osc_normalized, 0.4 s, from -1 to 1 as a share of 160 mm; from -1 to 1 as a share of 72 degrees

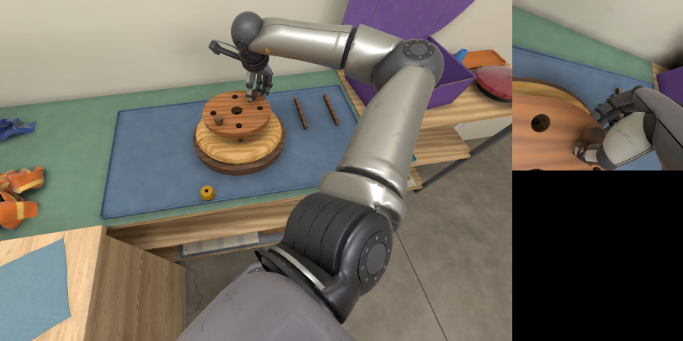R 452 -398 151, -7 30 -95, 21 -93 -31, 30, tips 12 17 104, 17 60 105, 3 61 105, -10 58 102. Base. Head -45 61. Camera 97 -49 608, 34 -34 -87, -71 -70 0

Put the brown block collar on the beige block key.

[0.001, -0.004, -0.061, 0.002, -0.005, 0.000, 0.61, 0.000, 0.000, 0.000, 0.000, 0.000, 0.000, 0.000, 0.000, 0.000, 0.000, 0.000, 0.000, 0.000, 0.000, 0.000, 0.000, 0.000]
